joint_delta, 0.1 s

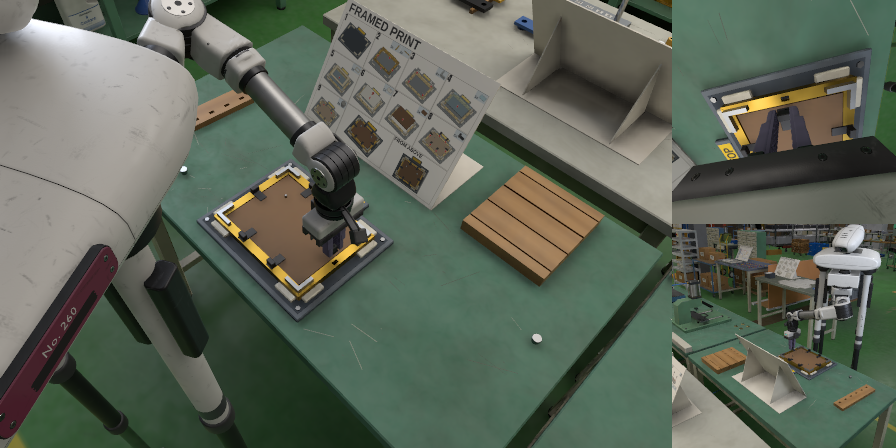R joints -13 100 106 133 93 72 1, 458 -267 68, 0 0 -100, -86 51 0, 17. Torso joints 672. Base. Camera -121 -432 931, 58 16 -80, 28 -96 1

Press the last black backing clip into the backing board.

R519491508498511497481483 B500500500
